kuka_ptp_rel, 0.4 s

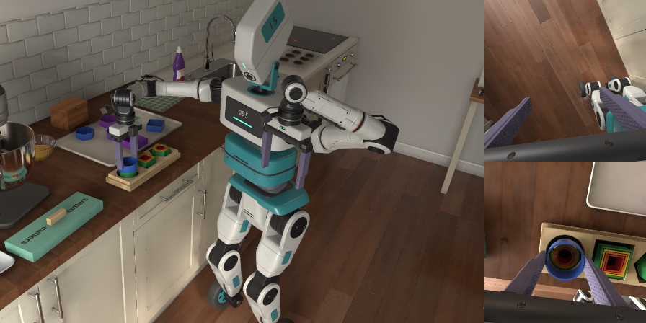R joints 79 54 -68 103 86 -104 116, 458 -283 82, 0 0 -100, -94 -35 0, 71. L joints 165 65 -127 106 -54 114 -141, 320 360 311, 0 0 -100, 0 -100 0, 128. Torso joints 386. Base. Camera 1234 1130 1017, -61 -62 -50, -74 66 8

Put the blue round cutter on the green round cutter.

R: PTP_REL {A1 -1.09, A2 0.15, A3 -0.37, A4 0.17, A5 -0.82, A6 1.12, A7 -0.14}
R: GRIP(61.9)
